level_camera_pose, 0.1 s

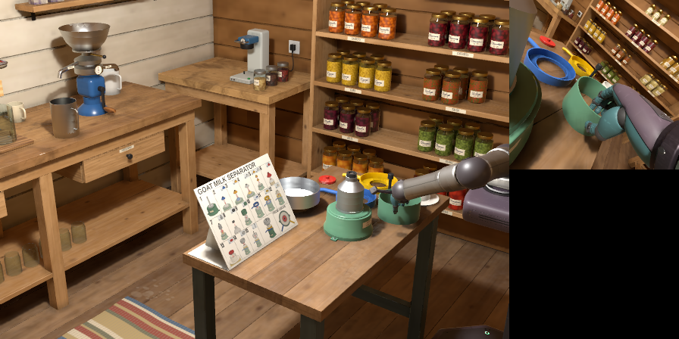R 540 1103 2229, 7 93 35, 19 -36 91, 23, tips 15 28 124, 21 66 125, 4 66 125, -12 66 122, -28 68 109. Base. Camera 1178, 0 39 92, 100 0 0
R635776807507593535519464591023t500500500i500500500m500500500r500500500l500500500 B500500500

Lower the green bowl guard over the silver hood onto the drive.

R635777807507593535519464591023i500499500
